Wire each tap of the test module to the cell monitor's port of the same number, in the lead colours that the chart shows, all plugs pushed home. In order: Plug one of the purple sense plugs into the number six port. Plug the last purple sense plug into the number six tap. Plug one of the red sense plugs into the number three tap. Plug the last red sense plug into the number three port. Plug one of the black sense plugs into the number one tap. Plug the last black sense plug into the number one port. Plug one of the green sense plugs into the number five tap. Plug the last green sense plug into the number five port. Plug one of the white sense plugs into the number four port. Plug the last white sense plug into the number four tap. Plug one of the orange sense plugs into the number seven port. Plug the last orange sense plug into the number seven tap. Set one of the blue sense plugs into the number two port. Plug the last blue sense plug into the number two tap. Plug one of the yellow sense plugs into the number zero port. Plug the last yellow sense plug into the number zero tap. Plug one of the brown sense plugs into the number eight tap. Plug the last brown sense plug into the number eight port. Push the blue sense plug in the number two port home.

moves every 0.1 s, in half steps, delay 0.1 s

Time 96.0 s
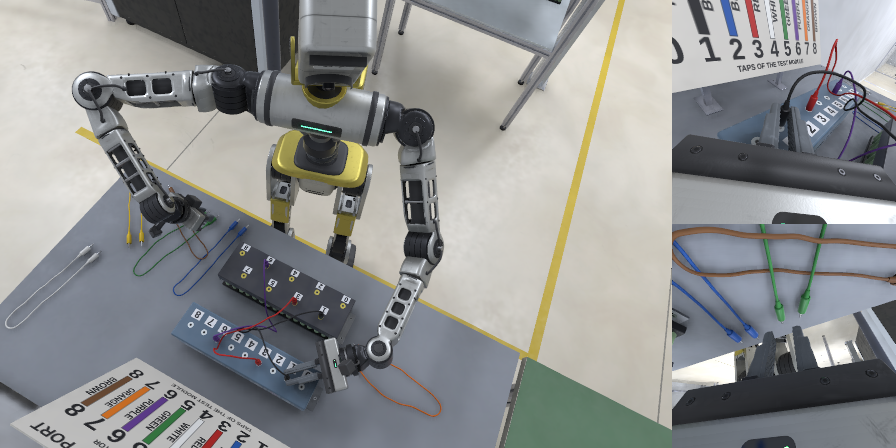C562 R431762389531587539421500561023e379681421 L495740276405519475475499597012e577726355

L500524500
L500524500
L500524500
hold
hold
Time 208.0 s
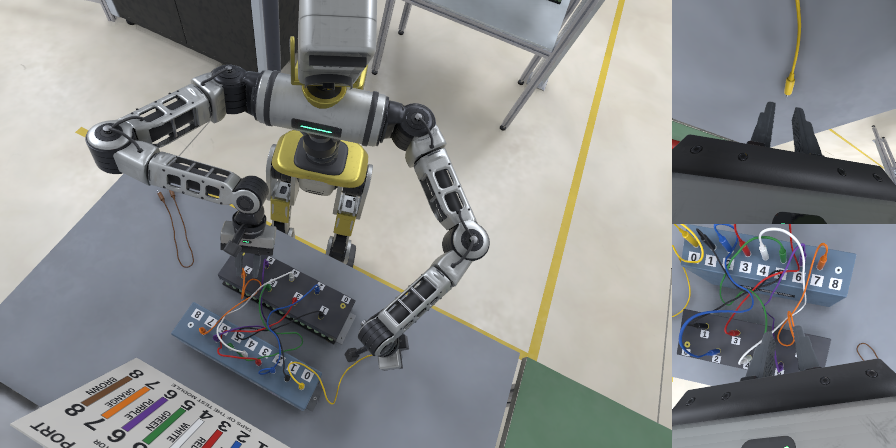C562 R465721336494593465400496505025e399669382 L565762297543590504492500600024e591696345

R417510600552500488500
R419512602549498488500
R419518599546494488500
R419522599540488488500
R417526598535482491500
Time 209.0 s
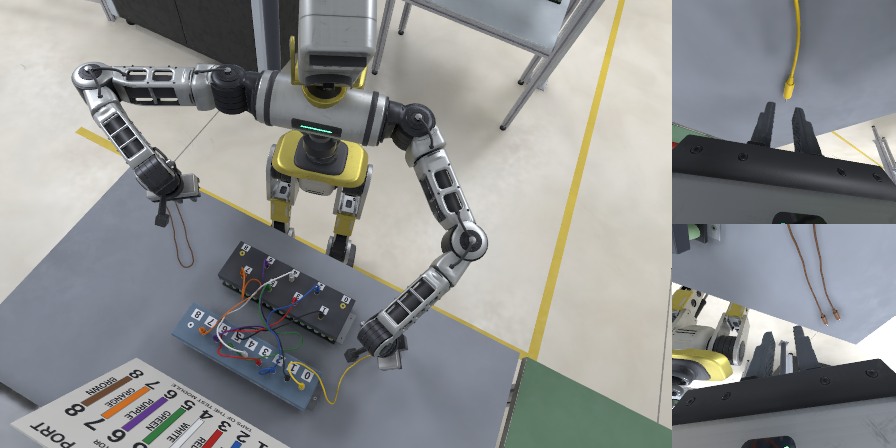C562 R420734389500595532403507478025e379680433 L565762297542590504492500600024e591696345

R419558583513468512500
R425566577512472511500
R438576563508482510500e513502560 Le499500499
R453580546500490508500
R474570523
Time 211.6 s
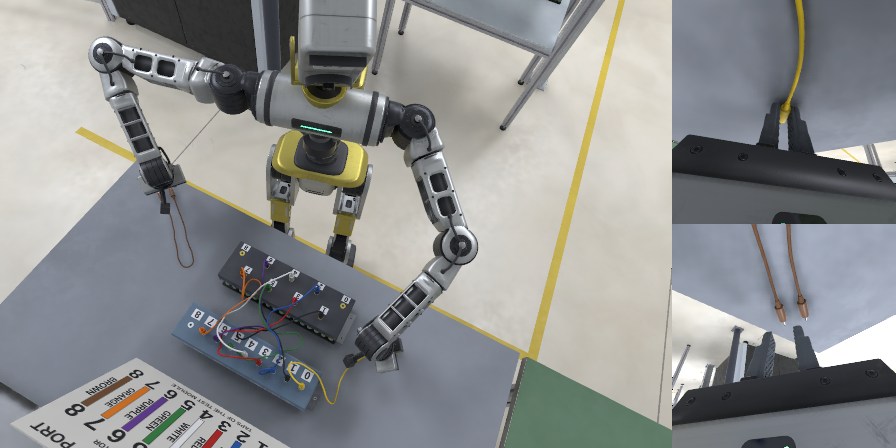C562 R398762411481591537411500455025e381680450 L565773298542591507484500599012e588701345

L500444500
L497412503500500503500
L492394506499500504500
L486384509495498512500
L482384511493496520500
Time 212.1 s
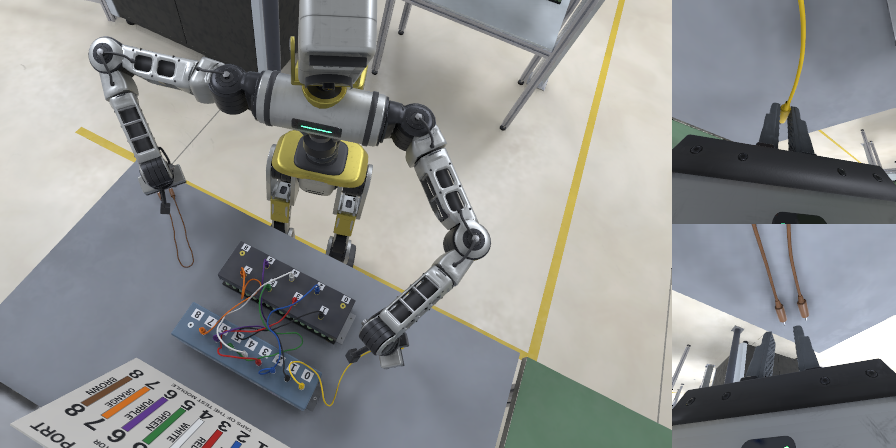C562 R398762411481591537411500455025e381680450 L564755298540591505485501599012e593694345

L478386512489496527500e542444516
Re500502500 L474388514487496532500e543444520
L470388518488496537500
L466390520486496542500
L463390520485494546500
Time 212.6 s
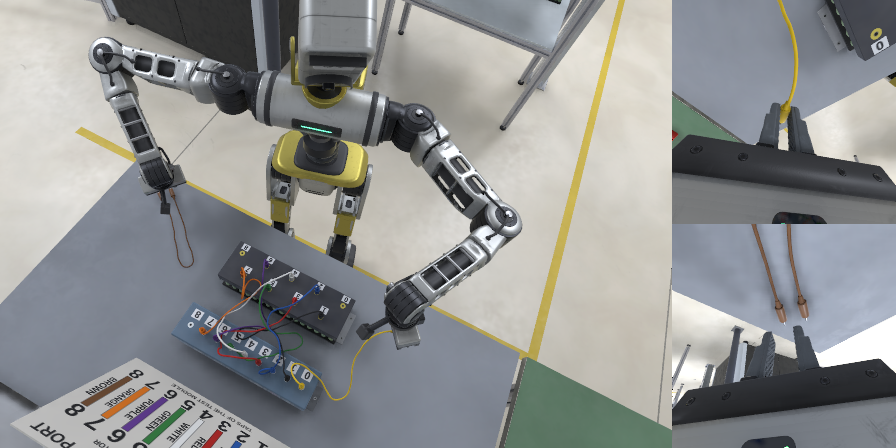C562 R398762411481591538411500455025e381681450 L557720303510599494480508598012e607679352

L459392522484494550500
L455396526483494555500
L450402528483494560500
L445418531482496567500
L442438534482496573500
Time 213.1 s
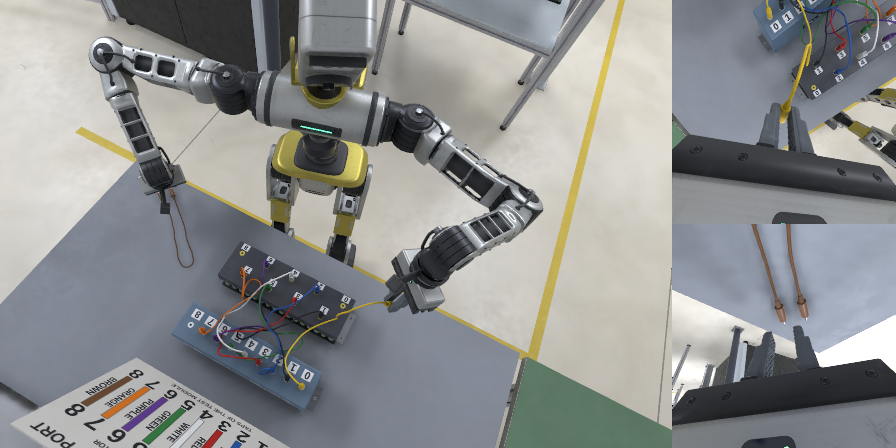C562 R398762411481591537411500455025e381681450 L544691310460589478469510595012e618677362

L447474535485496570500
L452512532488498564500
L462556527490498553500
L470592521493500540500
L480612517495500523500
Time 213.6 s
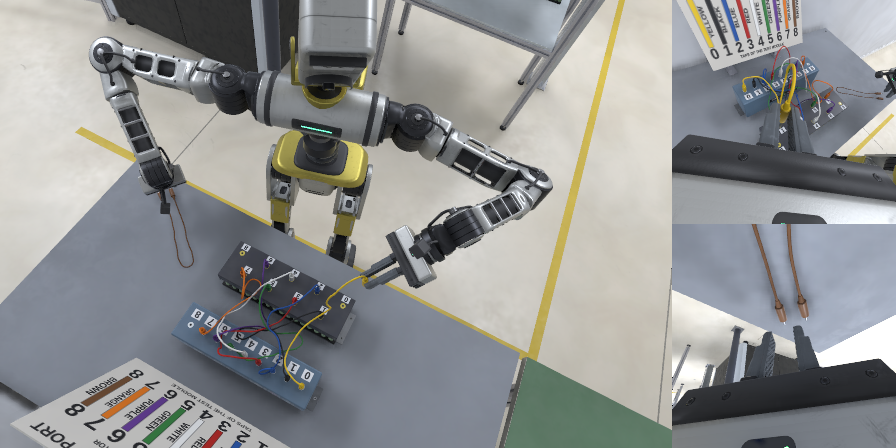C562 R398762411481591537411500455025e381681450 L531694319419549467463501593012e631685382

L488620511
L493622507
L495620506
L499612504
L500600503
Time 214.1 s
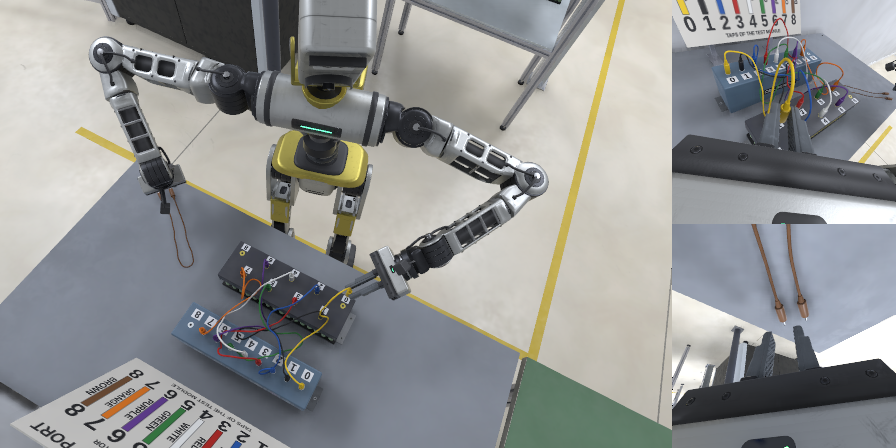C562 R398762411481591537411500455025e381681450 L528726322416543467463500593012e630692383

L499578501
L500554500
L503528500
hold
L500500500
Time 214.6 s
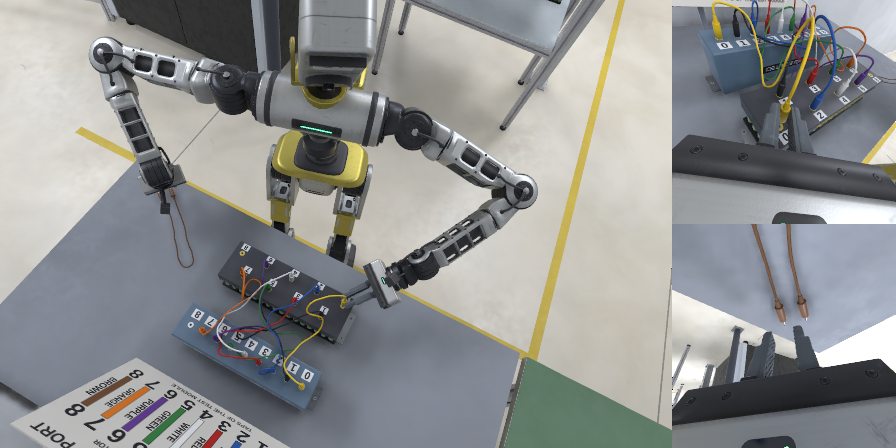C562 R398762411481591537411500455025e381681450 L528742322416544466463500593012e629697382

hold
hold
hold
L500502500500500503500
L500506500499500504500
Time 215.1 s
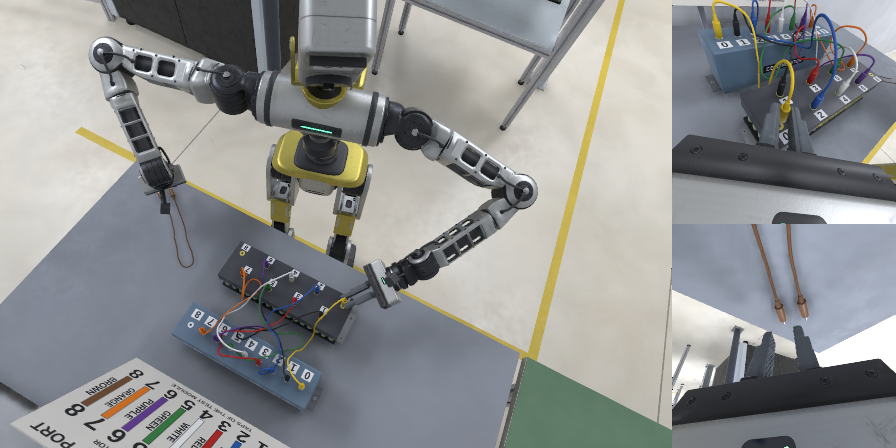C562 R398762411481591537411500455025e381681450 L528742322417544466463500593012e629697382

L500508500
L500508500
L500510500
L500512500
hold
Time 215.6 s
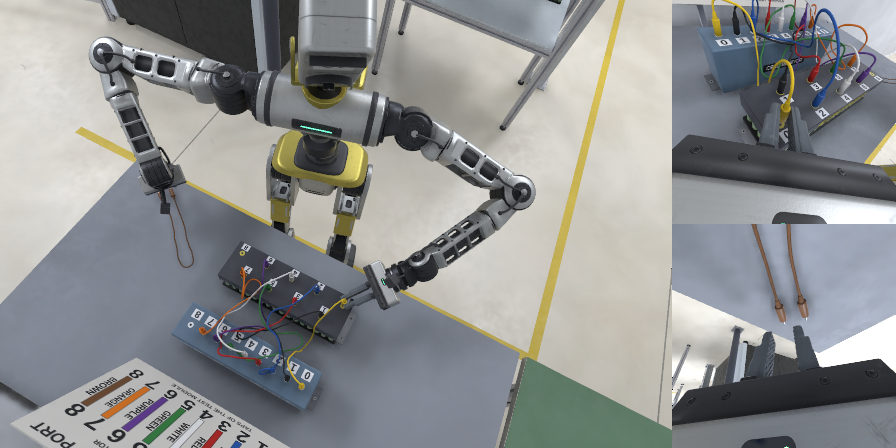C562 R398762411481591537411500455025e381681450 L528744322416542466463500593012e629699383

hold
L500504500
hold
L500506500
L500512500
L500518500
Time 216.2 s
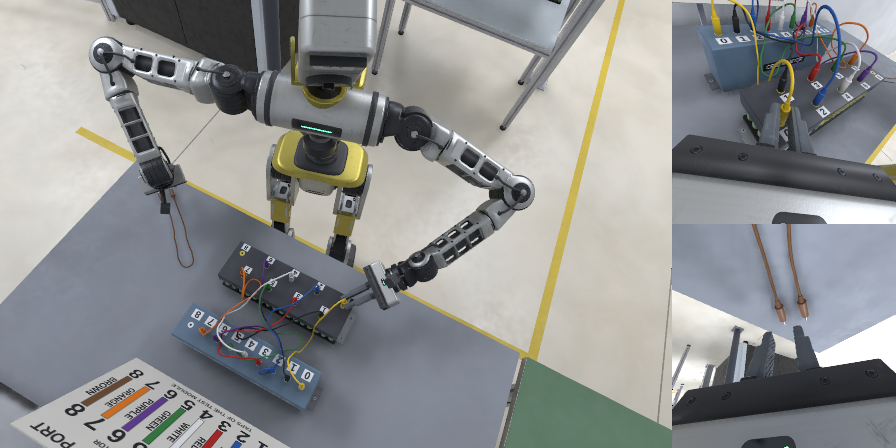C562 R398762412481591537411500455025e381681450 L528745322416542466463500593012e628700383

L500520500
L500522500
L500520500
L500516500
hold
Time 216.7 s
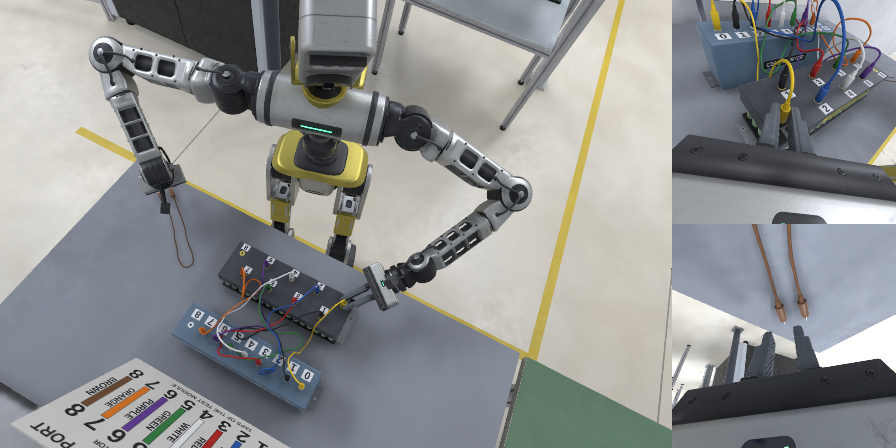C562 R398762412481591537411500455025e381681450 L528747322415541466463500593012e628702383

hold
L500506500
L500500500
L500498500
hold
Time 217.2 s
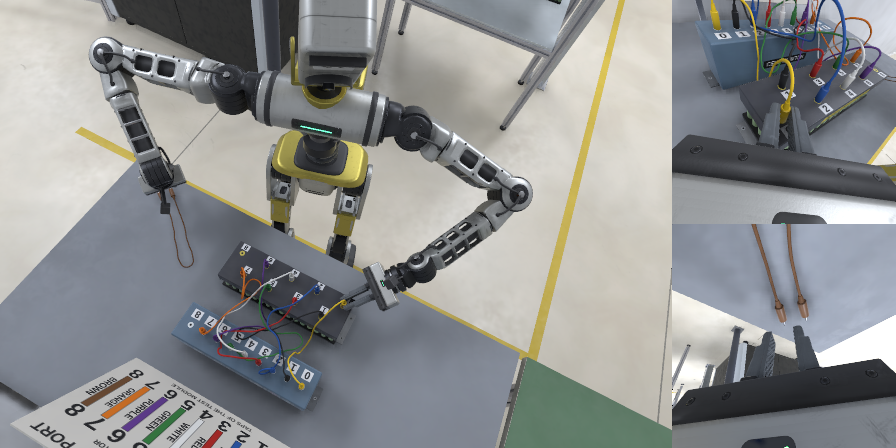C562 R398762411481591538411500455025e381681450 L528747322416542466463500593012e628701383

hold
R500524500
R501546499
R503548500
R501540501
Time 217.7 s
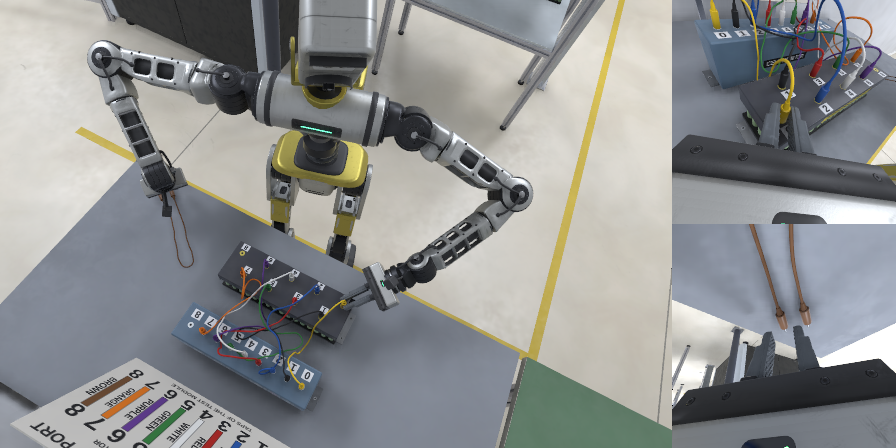C562 R398768411481591538411500455025e380682445 L528747322416542466463500593012e628701383

R500524500
R500512500
hold
hold
R500502500500500500475
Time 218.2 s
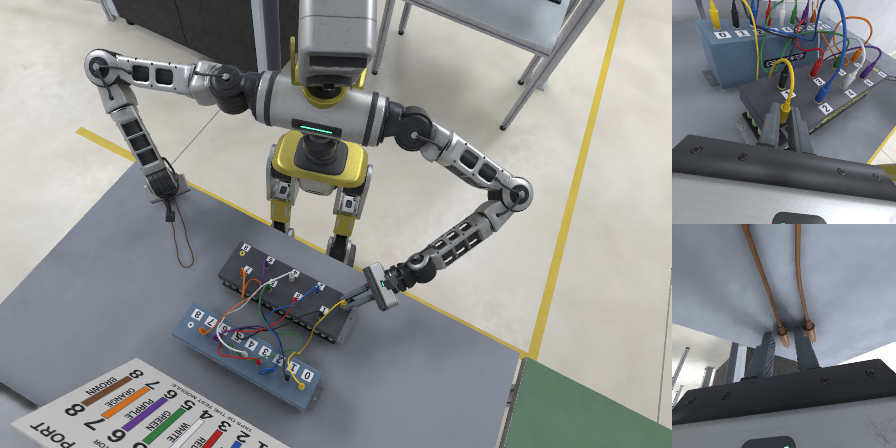C562 R398773411481591538411500455025e380683443 L528747322416542466463500593012e628701383

hold
hold
hold
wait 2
R503474497 L500498500500500500514
R508444491498498496500 L503496503500500500511
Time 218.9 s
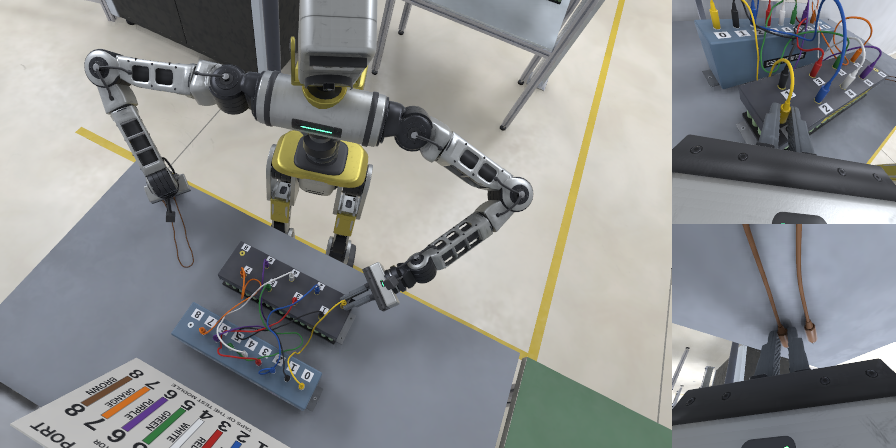C562 R399771411481591538411500455011e380682444 L528747322416542466463500593013e628701383

R524420476493494481500 L522484509
R539410460488490465500 L541468518
R551414446482488451500 L549440520501500499500
R561422436476486443500 L548414519
R567430429470482441500 L538400515501500496500
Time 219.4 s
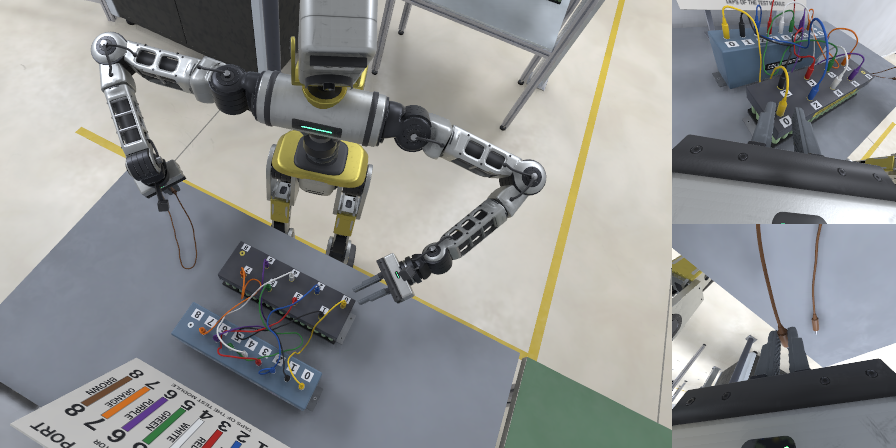C562 R410748399511597523420523445011e382680453 L538733326416543466463500593023e634687392

R570434426467482441500e500508497 L530402511501500496503
R571438421463482445500e498508490 L533428508503502497500
R574442418458482448500e496504483 L537452507501502499500
R578446417454482453500e496500480 L537456504
R579450415448484456500e494500473 L533456503501500499500
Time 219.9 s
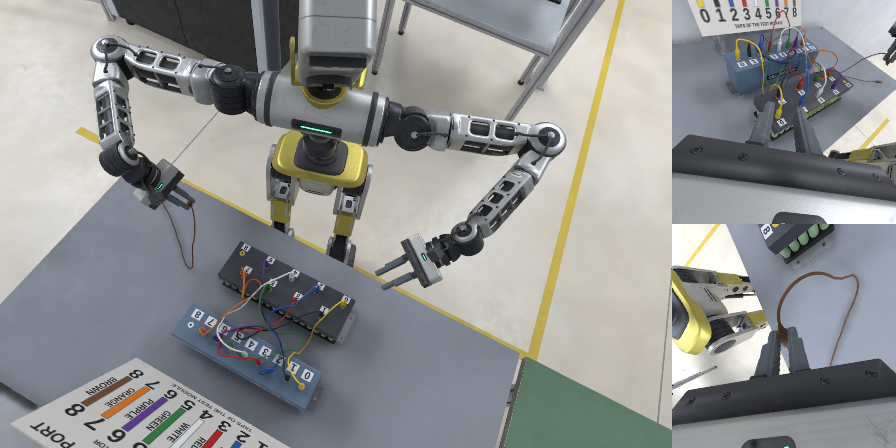C562 R430731377556583496447531421011e381681449 L548714328417546467463500593026e636670402

R582458418446486459500 L524476503
R587470422444492460500 L516504501
R593492433444502463500 L507528498
R591516447450514466500 L501538499
R569550465466520478500 L500528500
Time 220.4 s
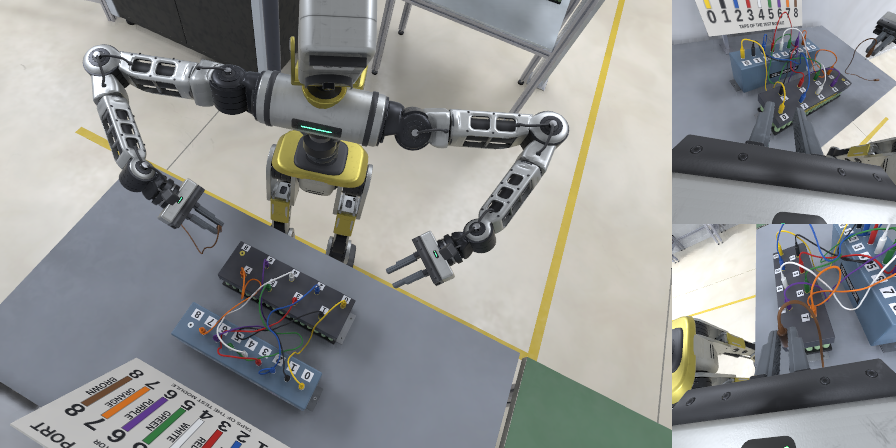C562 R454726358580548463456504410011e379681441 L552716328418547468463500593026e636669403

R546576482484522488500
R525574493496514496500
R510558498
R503532500501502501500
hold
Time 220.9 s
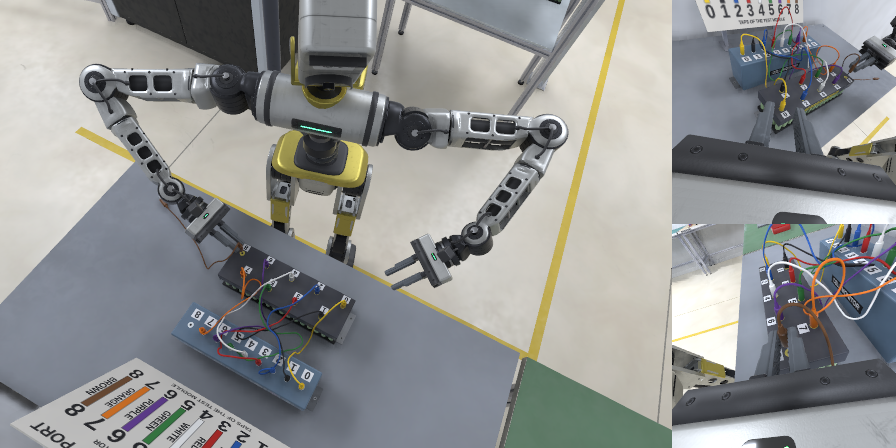C562 R461742355577541452447500415011e379685432 L552717328418547467463500593026e636669403

hold
hold
R501504501497500497500
R501508501494500495500
R500508500
